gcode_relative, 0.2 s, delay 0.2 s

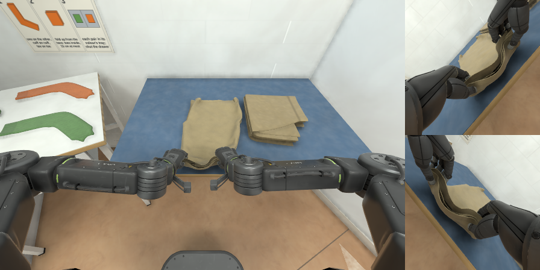R 424 -62 48, 20 5 -98, 95 25 20, 0, tips 14 43 100, 14 57 105, 3 55 104, -10 49 101, -23 54 92. L 417 73 48, 20 -5 -98, -95 22 -20, 0, tips 14 -47 101, 20 -60 105, 3 -59 105, -10 -57 102, -23 -58 92. Base. Head 0 49. Camera 131 0 539, 66 0 -75, 0 -100 0

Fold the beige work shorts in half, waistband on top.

T1 G91 G1 X14.5 Y-0.2 Z20.9 A-0.3 B1.0 C0.2 S0.0
T1 M100 (thumb) -0.3 -4.1 3.1
T1 M100 (index) 0.5 2.0 1.4
T1 M100 (middle) -0.5 0.8 1.1
T1 M100 (little) -0.1 -1.0 0.0
T2 G91 G1 X14.5 Y0.1 Z20.9 A-0.2 B0.8 C0.1 S0.0
